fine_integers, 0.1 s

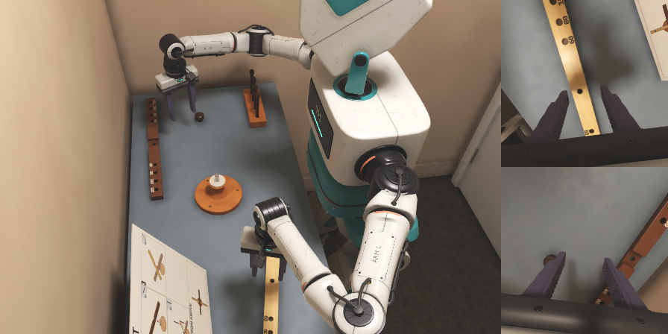R 483 -399 107, -1 0 -100, 92 39 -1, 66. L 307 226 83, 0 0 -100, 94 -33 0, 56. Base. Camera 439 789 1143, -10 -66 -75, -99 16 0
48269,-39883,10687,-17303,-26083,78,6595,30657,22642,8319,25614,18150,3,5647,0,0,0

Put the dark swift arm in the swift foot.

53154,-39444,9187,-19366,-24733,-3,5895,30045,24967,7119,24629,19466,5,5646,-8,-1,0
